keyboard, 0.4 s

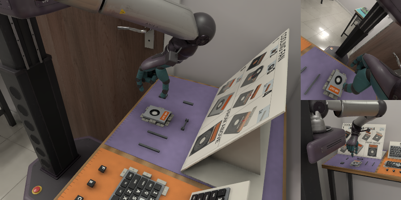R 12 402 568, 0 100 0, -90 0 44, 38, tips 15 11 124, 15 83 125, 6 44 74, -10 40 66, -21 39 60. Base. Camera 498, 1 61 79, 100 -2 0

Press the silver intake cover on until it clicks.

> a32 r23 w15
